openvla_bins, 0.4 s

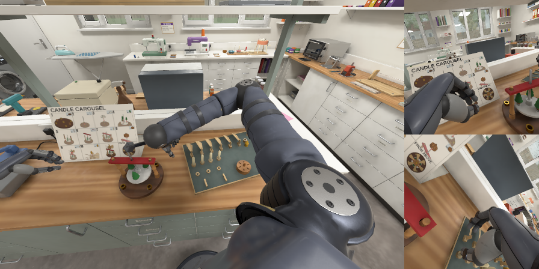R -136 70 614, 19 67 71, -23 -68 70, 39, tips 15 20 124, 24 74 125, 6 74 125, -10 41 66, -22 40 59. L -534 111 503, 53 33 78, 0 92 -39, 5, tips 15 -37 125, 21 -57 126, 4 -57 126, -12 -57 122, -28 -60 109. Base. Head -41 43. Camera 636, 0 -73 -68

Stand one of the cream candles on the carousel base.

189 139 160 131 123 99 105 128 128 128 128 128 128 128 128 128 128 128 128 128 128 128 128 128 128 128 128 128 14 128 128 128 128 128 128 128 128 128 128 128 128 128 128 128 128 128 128 128 128
